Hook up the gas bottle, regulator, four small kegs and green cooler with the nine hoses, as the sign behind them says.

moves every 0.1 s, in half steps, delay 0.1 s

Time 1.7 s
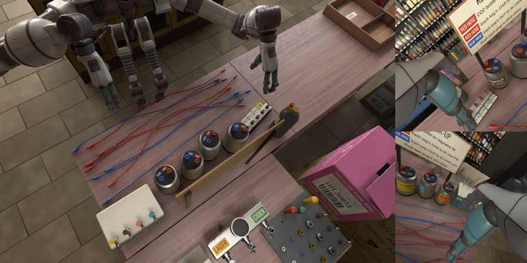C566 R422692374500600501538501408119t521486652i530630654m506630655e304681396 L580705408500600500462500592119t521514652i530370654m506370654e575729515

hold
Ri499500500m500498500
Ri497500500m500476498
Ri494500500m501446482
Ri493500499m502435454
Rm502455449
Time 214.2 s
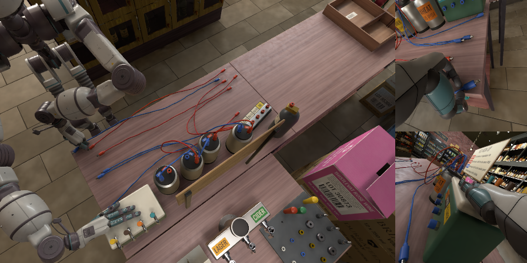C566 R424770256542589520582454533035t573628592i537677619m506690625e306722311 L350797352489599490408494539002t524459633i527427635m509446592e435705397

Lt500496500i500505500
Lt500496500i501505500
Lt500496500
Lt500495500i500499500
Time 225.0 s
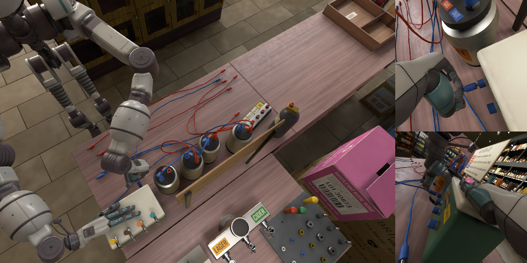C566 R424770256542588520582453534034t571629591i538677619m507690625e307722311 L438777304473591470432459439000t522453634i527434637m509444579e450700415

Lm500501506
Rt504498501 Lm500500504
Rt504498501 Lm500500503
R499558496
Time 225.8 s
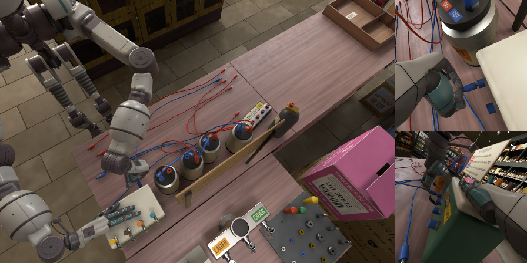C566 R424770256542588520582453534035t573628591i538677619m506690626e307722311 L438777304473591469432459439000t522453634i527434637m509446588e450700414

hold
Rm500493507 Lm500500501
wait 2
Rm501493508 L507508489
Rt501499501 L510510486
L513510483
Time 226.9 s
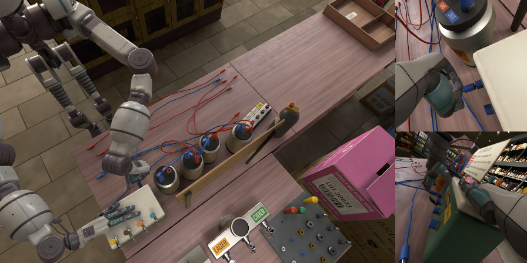C566 R424770256542589520582454533035t573628591i537678619m506690625e308722311 L439777303473591470432459439000t518453634i527434636m509446589e449701413

L517506474t507494497m500500499
Rt501499501 L515510475i502507496
L517510474e491494487
R502568494t501498501i501497503 L520510470t508493497i502509495m500500499
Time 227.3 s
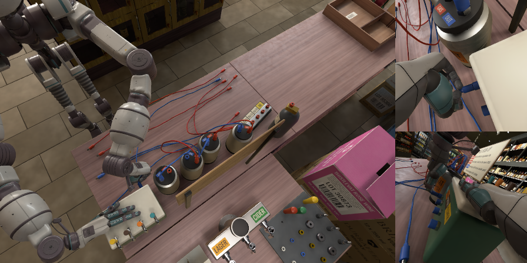C566 R424770256542588520582453533035t572629591i537678619m506690625e308722311 L440777301473591470432459439000t516453633i528433636m509446588e448701412

L520510470
Lt509492497i501510495m500500498
Rm503492508 Lt510491496i501511494
hold
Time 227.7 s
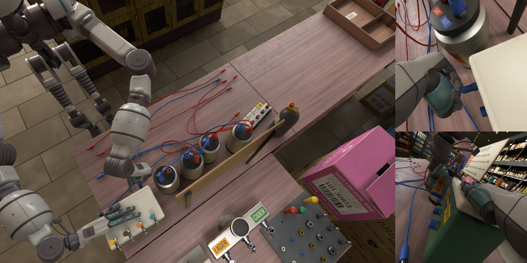C566 R424770255542588521582453532034t567629592i537677619m505690626e308722311 L441777300473591469432459439000t515453633i528433637m509446586e447700411

R499568498t507497501i502497503
Lt511490496i503512493m500500499
Rt507497501
Rt507497500m503491509 L509510480t509490495
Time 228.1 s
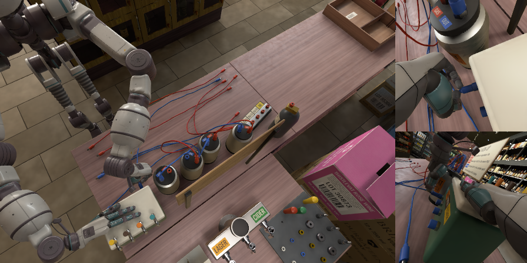C566 R424770256542588521583453532034t569629592i537677619m506690625e308722311 L441777300473591469432459439000t515453633i530433637m509446585e447700411

L506508483t510497497i497505495m500500502
Rt507497500i501497504 L503506488t508506500i494494498m500500506
Rt508497501m502491510 L504502491t508510502i495488499m499500507
Rt509497501 L508494494t508511502i497487500m499500505
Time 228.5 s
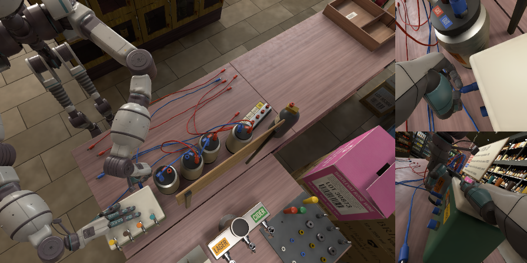C566 R424770255542588521583453532034t570629591i538677619m507690625e308722311 L441777301473591469432459439000t516455632i528430635m509446589e448700411

Rt507497501 L511486499501500502500t506507501i498493501
Rt502499501 L512476509t502502499i499498500
Rt499500501 L516458519
Rt500499501 L514446526502500501500e524462535
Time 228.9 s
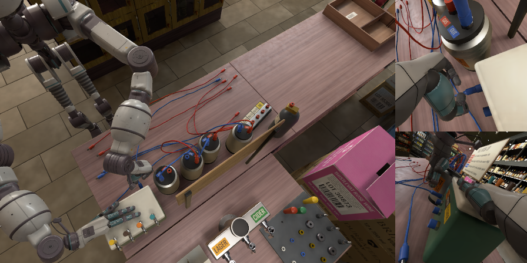C566 R424770255542588520582453532037t578626590i537677619m506690625e306722311 L442771303473591469432459439010t524464633i526420635m508446592e450698414

L515438531e525456540
Rt498500501 L513442530e523462539
Rt499500501 L512452526e517470529
L508468517
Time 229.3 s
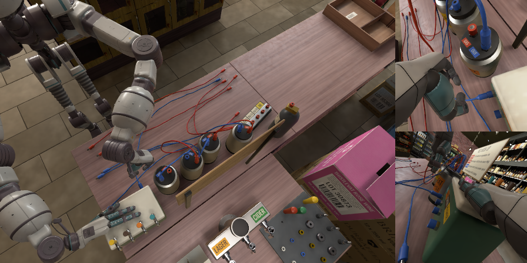C566 R424770255542588520582453532035t573628591i538677620m506690626e307722311 L444757311473591469432459439010t524464633i526420635m508446592e455690422

Rt500499501i501497503 L506488502
hold
hold
Rt501499501
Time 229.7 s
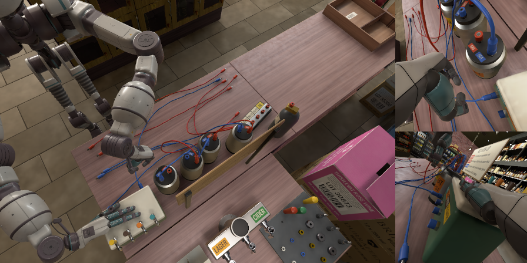C566 R424770255542588520582453532034t570629591i538677619m506690626e307722311 L445753313473591469432459439010t524464633i526420635m508446592e456687424

Rt502499501
hold
Rt501499501 L507510489
Rt502498501
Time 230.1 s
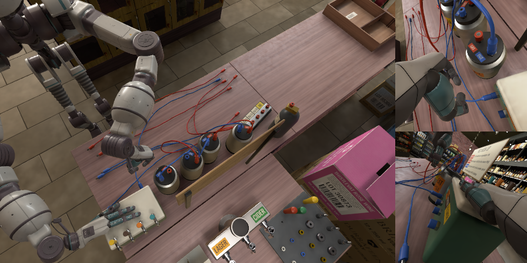C566 R424770255542588520582453532034t571629591i538677619m506690626e306722311 L445753313473591469432459439010t524464633i526420635m508446592e456687424

hold
Rt502499501
Rt504498501m503490510
Lt500501500i500499500
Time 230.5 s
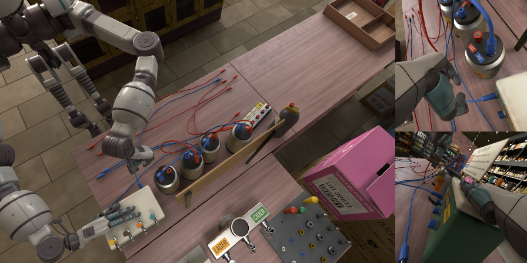C566 R424770255542588520582453532034t571629591i538677619m506690626e307722311 L445753313473591469432459439010t524464633i526420635m508446592e456687424

Rt502499501 L502504492t500504500i499495500
Rt503498501 L499496496500502500500t500508501i499492500
Rt501499501 L491474494497504497500t500510501i499490500
Rt502498501 L484454490496506493500t499511504i498490503
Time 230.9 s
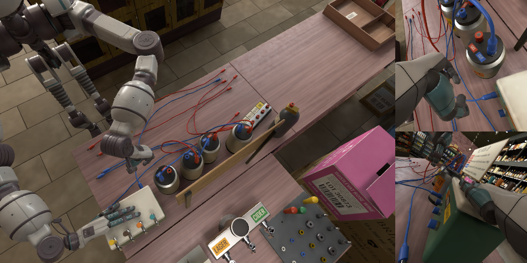C566 R424770255542588520582453532034t571629591i538677619m506690626e306722311 L444752313473591469431459440019t524470633i525414635m508446592e456687425

Rt501499501 L478430482492508490500t497510510i498491509e496458499
Rt503498501m502491510 L474414474490508489500t497510514i498493512e492446498
Rt503498501 L473404468490510489500t499509513i498493512e489446495
L472408466490510489500e486448492
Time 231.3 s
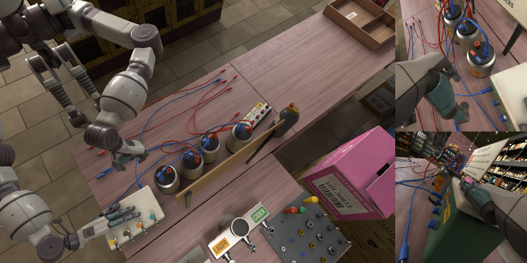C566 R424770255542588520582453532034t570629591i538677619m506690626e307722311 L439734311478591464425461446039t521483646i522401647m508446592e456679425

L466428462490510489500t500503503i499497504
L460450456488510489500t500502501
Rm502491509 L448488447488510489500t500499500
Rt503499501 L440518439488510489500t500499500e475502460
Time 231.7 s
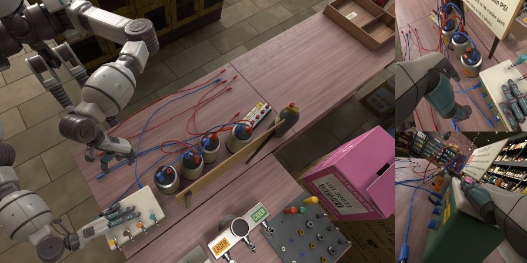C566 R424770255542588520582453532034t569629591i538677619m507690626e307722311 L429719303483589457418464457046t521488652i521397653m508446592e451670421

Rt502499501m502490509 L433544433488512489500e469508451
Rt500499501i500498503 L431558430488512489500t499500500e468518448
Rt499500500 L433570433488510489500t500501500e467524446
Rt498500500m502489511 L437572434488510489500e466528450
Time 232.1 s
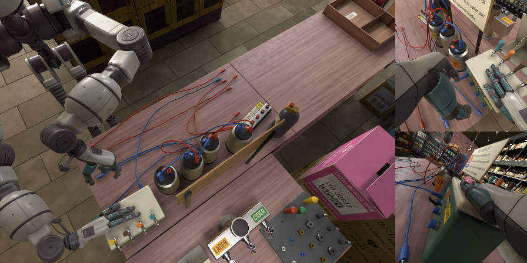C566 R424770255542588520582453532034t568629591i537678619m506690625e307722311 L415727292487587452412467465045t521487652i521397653m508446592e446672413

Rt498501500 L446578445488510489500e472534457
Rt498501500i500497503m502489512 L456584453488510489500e476536465
Rm503489512 L468590463488508491500e484538475
Rt499500501i501497503 L477594469490508491500e490542483
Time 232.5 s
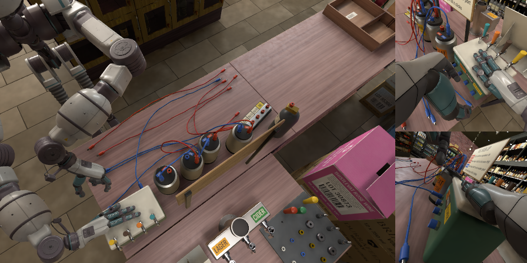C566 R424770255542589520582454533032t566631590i537678619m505690625e307722311 L404741283490583446407472474045t521487652i521397653m508446592e440678403

Rm504490511 L481606477492508492500e492554483
Rt500499502i502497503 L484600475490508491500e490564483
L482598473490510491500e496596493
Rt500499502m504490510 L482602475490510489500e493628496
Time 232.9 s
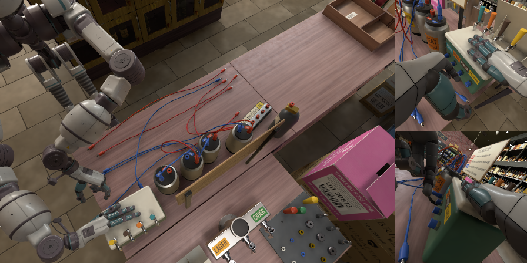C566 R424770255543588519582453533033t567630591i537677619m505690626e306722311 L398761278492579439404478483045t521487652i521397653m508446592e437694399

Rm505491509 L488600476492508492500e489634501
Rt501499501 L494590474491506494500e484622506
Rt501499501m505490510 L503580472e481604508
L511572472497502497500e480584505
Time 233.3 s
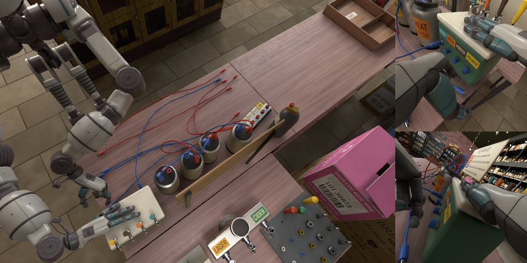C566 R424770255543588519582453533033t568630591i538677619m506689626e306722311 L395777274493577436402482489045t521487652i521397653m508446592e435714399

Rt500499501 L515562475e483558502
L516554479
Rt501499501i500498503m504491509 L513544481
L510538486e489530501
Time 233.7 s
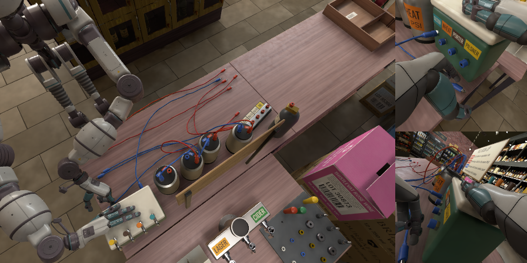C566 R424770255543588520582453532033t567630591i538677619m506689626e306722311 L397787271493576435402483489045t521487652i521397653m508446592e431727400

L507530489e492532506
Rt501499501i500498502 L506524491e492530506
L506516491e495518503
Rt500499500
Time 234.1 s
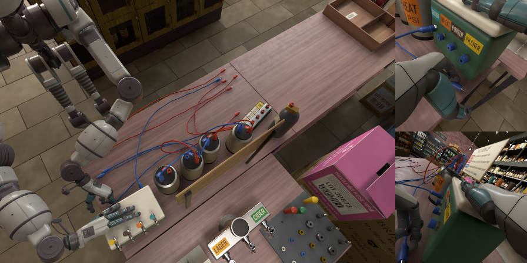C566 R424770255542588520582453532033t567630591i538677619m506690626e306722311 L398790270494576435402483489045t521487652i521397653m508446592e429732400

Ri499498502
Rt501500500
Rt502500501
Rt502499501 L501512498i500499500
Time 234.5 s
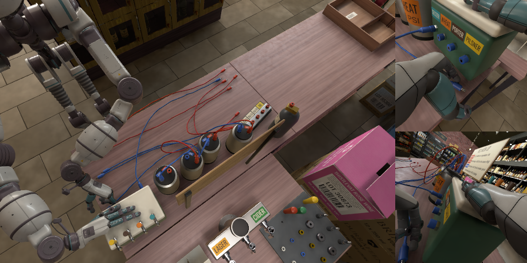C566 R424770255542588520582453532033t566630591i538677619m506690625e306722311 L398790270494576435402483489045t521487652i521397653m508446592e429733400

Rt501499501 L495512505
Rt499500501i500497503 L488514515
Rt499500501 L481514524
L476514529
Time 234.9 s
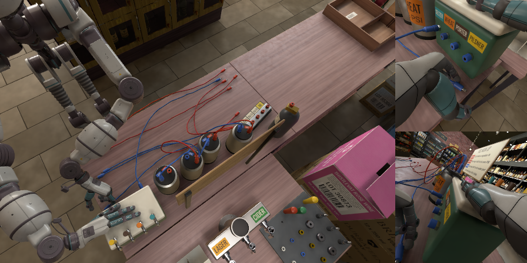C566 R424770255542588520582453533033t567630591i537677619m506690625e306722311 L396791273494575435402483489045t521487652i522397653m508446592e430734402

Rt499499501m505490510 L474514528e501536521
Ri500497504 L479512524e499536518
Rt502498501 L488508515
Rt502499501 L495492503
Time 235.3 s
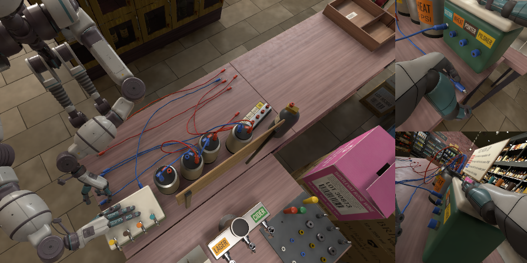C566 R424770255542588520582453533032t564630591i538677619m506689626e307722311 L391791280494576435402483489045t521487652i522397653m508446592e431739405

L502474494i498500500
L505466489i499500500
Rm504491510 L505476489500500500500i500501500e505480495
L504492491i501500500
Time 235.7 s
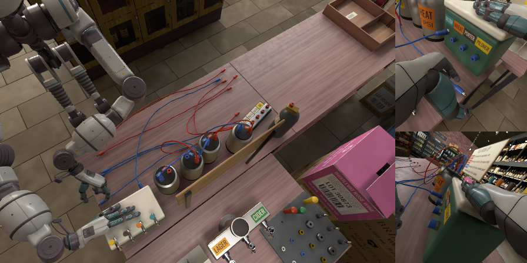C566 R424770255542588520582453532033t566630591i538677620m507690626e306722311 L390783281494575435402483489045t521487652i521397653m508446592e432737405

hold
L504510493
L504508491
Ri499497503m503491509 Li500501498
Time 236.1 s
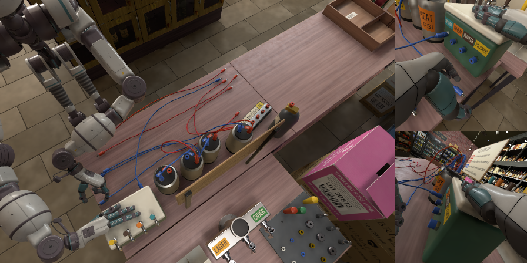C566 R424770255543588520582453532033t566630591i538677620m507690626e306722311 L390783281494575434402483489045t521487652i521397653m508446592e432736405

L506506493504502501500t501497495i501505492
L507502496506506500500t502492487i502507487
Ri499498503 L513494497509512496500t502490483i502508486
L515488498512518493500t501491487i502508491
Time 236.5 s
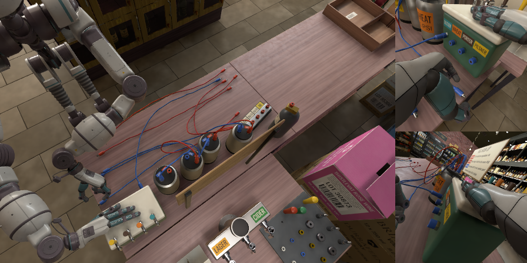C566 R424770255542588520582453533032t566630591i538677619m506690626e306722311 L391782281493577436402484492034t523480643i523405642m508446592e433735405

L518480501517524490500t501491494i502509496
Ri499498502 L522478504521528489500t500490498i501510499e530450510
Ri499497502 L522474504521532489500i501505500e530444510
L522474502521532489500i501505500
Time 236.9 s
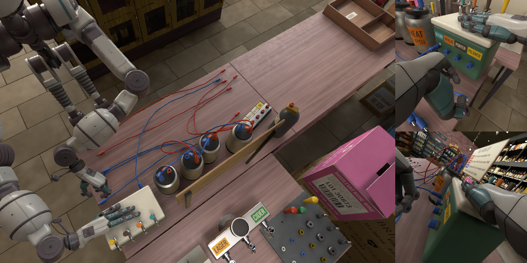C566 R424770255542588520582453533033t566630591i537677619m506690626e306722311 L394776283489584448401492508017t524469633i525416635m508446592e438728407

L522472502521532489500t501500500
Ri499497504 L520474503521530489500t501500500i500503500
Ri500496504 L522474504521530489500t500498500
Ri500497504 L520474503521530489500t500500499i500502500e517450506
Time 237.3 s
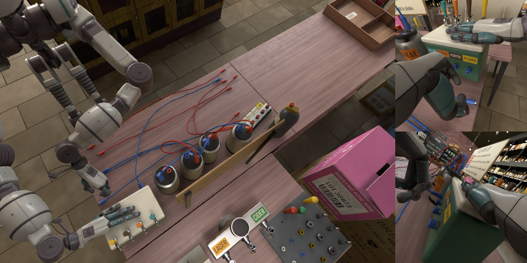C566 R424770255542588520582453533032t566630591i537677619m506690626e306722311 L397769286487592463404498530013t525466633i526420635m508446592e443718409

L520474501521530489500t500496498i501505498m501500498e515448506
L520474501521530489500t500499500i500500499m500500501
L520486501521528489500t500499500i500501499m500499500
Ri500498503 L516502500519526490500t499500501i499497501m500500501
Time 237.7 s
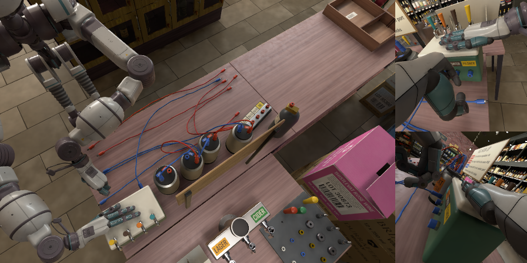C566 R424770255542588520582453533032t566630591i537677620m506690626e306722311 L401762289489597480413501550009t525464632i526422634m508446592e446708410

L511530497514518495500
L510556494509512498500t500500501m500500501e499514502
Ri500497503 L508574494504506499500e498526501
Ri500496504 L506574491e498526501
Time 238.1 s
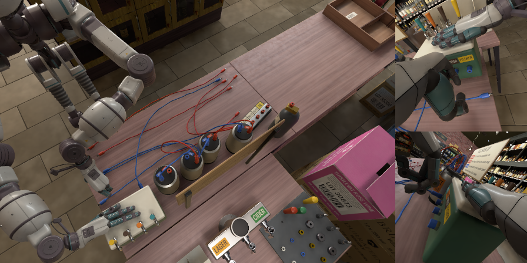C566 R424770255542588520582453533033t566630591i537677620m506690626e306722311 L402770291492599489420500560010t524464633i526420635m508446593e447708411

Ri500497503 L504564493
Ri500498502m503491509 L504546493
L504528493
hold
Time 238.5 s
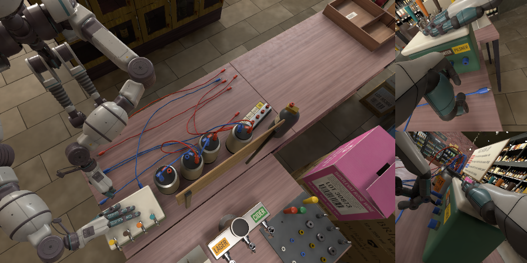C566 R424770255542588520582453533033t566630591i537677619m506690626e306722311 L402778291492599489420500560010t524464634i526420635m508446593e446711411

hold
Ri500497503
hold
L505514489502502501500
L504522485502504501500
Rt502499500 L502536478502510501500
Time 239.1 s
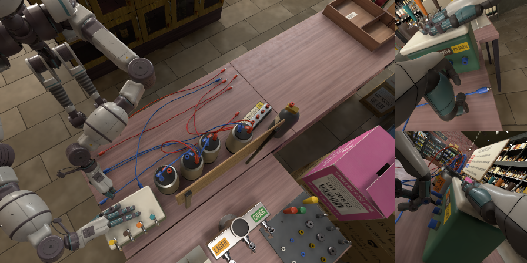C566 R424770255542588520582453533033t566630591i537677619m506690626e306722311 L402779290492599489421500561010t524464634i526420635m508446593e446712411

L501548471500514500500
L502556469500518500500
Rt502499501 L502560468500518500500e491522496
L501556471499514502500e491516494
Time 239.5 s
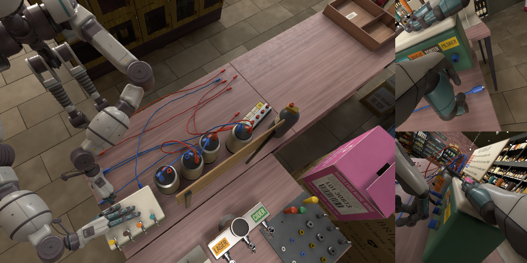C566 R424770255542588520582453533032t565631591i538677619m506690625e307722311 L402787286491599490428500569010t524464634i526420635m508446593e444716410

L501552480499510502500
L504542486
Ri500497504 L504534491500502500500
L504524493
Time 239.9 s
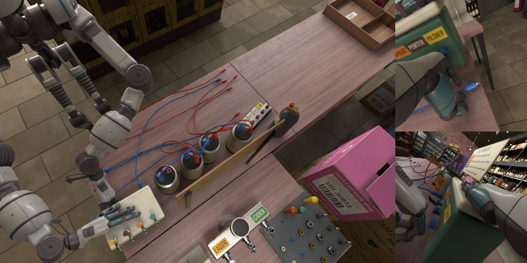C566 R424770255542588520582453533032t566630591i538677619m506690625e306722311 L401795283490599491432500573010t524464634i526420635m508446593e442720409

L504522493
hold
Rm503491510 L504512493
hold
hold
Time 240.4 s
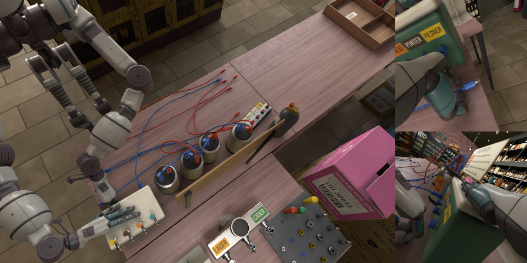C566 R424770255542588520582453533033t566630591i538677619m506690626e306722311 L401797283490599490432500573010t524464633i526420635m508446593e442721409

Lt500497500i500503500
Rt501499501 Lt500495500i501505500
hold
Li501505500
Lt500498500i500505500
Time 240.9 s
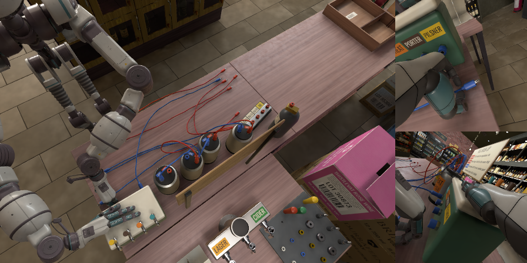C566 R424770255542588520582453532032t565630591i538677620m506690626e306722311 L401797283490599490432500573004t524459633i527424635m508446593e442721409

Lt500498500i500505500
Rt502499501 Lt500497500i501505500
Lt500497500i501505500
Rm502491509 Lt500496500i501505500
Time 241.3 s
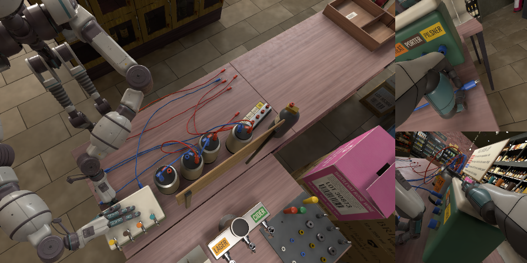C566 R424770255542588520582453533033t565630591i538677620m506690626e306722311 L401797283490599490432500573000t524457633i527430635m508446593e442721409

Ri501497503 Lt500496500i500505500
Lt500495500i500501500
Lt500498498i500503498
Rm503491509 Lt501490495i502510494m500500497
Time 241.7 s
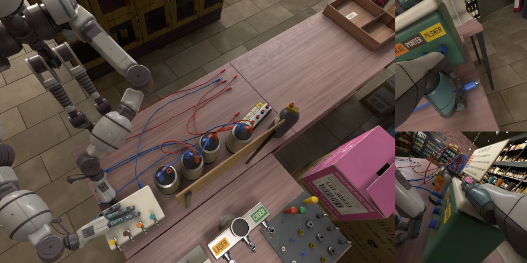C566 R424770255542588520582453533032t566630591i538677619m506690626e306722311 L401797283490599490432501573000t524455634i527433636m508446593e442721409

Lt502484491i503517490m500501496
L504510493m500500496
L504506493t501489495i502510494m500500496
L504500493t500492497i500508496m500500496
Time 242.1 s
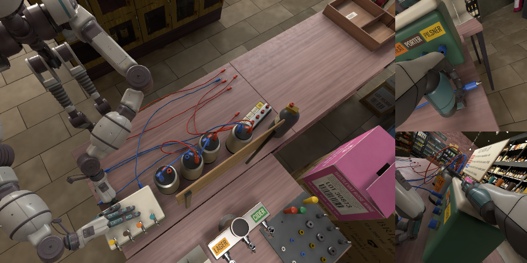C566 R424770255542588520582453533033t566630591i538677619m506690626e306722311 L401797283490599490432500573000t525453633i529436635m508446589e442721409

L504490493m500500496
L506480493501500502500t500492496i500508495m500500496
L507466496t501491496i502509495m500500496e511472505
L509456498m500500496e513466505
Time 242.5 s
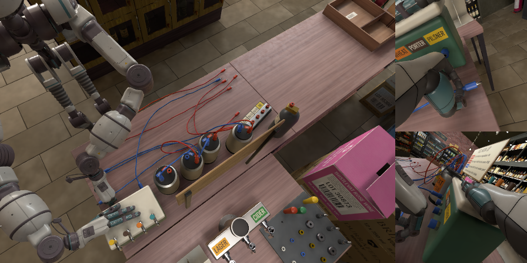C566 R424770255542588520582453533033t566630591i538677619m506690626e306722311 L402793284490599490432500573000t525453633i528435636m509446583e443718410

L509452498502502501500m500500497e513468507
L511460499m500499498e512476509
L511472497m500498498e509476504
L507488496e505486503
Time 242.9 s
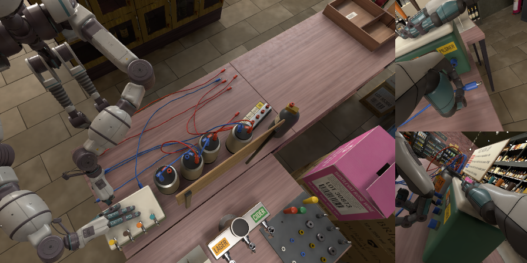C566 R424770255542588520582453533033t566630591i538677619m506689626e306722311 L403783285490599491433500574000t525453633i528435636m509445580e445714411

L504500493
hold
hold
hold
